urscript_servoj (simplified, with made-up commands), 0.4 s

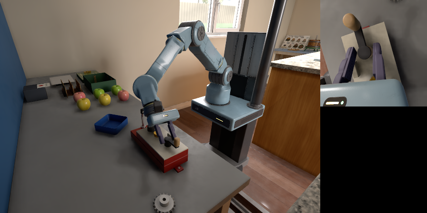R joints -11 49 5 78 38 57 61, 674 282 884, 9 70 -71, 99 -12 0, 33. Torso joints 435. Camera 934 658 1214, -50 -76 -42, -83 55 -1
servoj([-0.1976, 0.8560, 0.0816, 1.3547, 0.6692, 0.9978, 1.0561])
rq_move(138)
set_torso([0.435])

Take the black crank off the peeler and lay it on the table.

servoj([-0.1946, 0.8546, 0.0890, 1.3787, 0.6866, 0.9763, 1.0425])
